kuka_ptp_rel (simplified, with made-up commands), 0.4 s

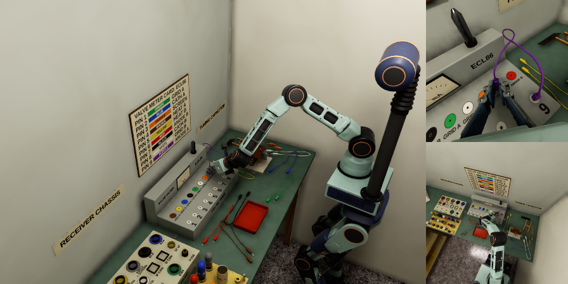R joints -16 55 30 95 79 -56 -52, 643 253 104, 70 -24 -67, -31 -95 1, 11. Torso joints 379. Base. Camera -159 1411 1226, 47 -68 -56, -83 -56 0

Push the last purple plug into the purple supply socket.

PTP_REL {A1 -0.62, A2 2.13, A3 -0.86, A4 -1.01, A5 -1.28, A6 0.25, A7 1.25}
GRIP(0.0)
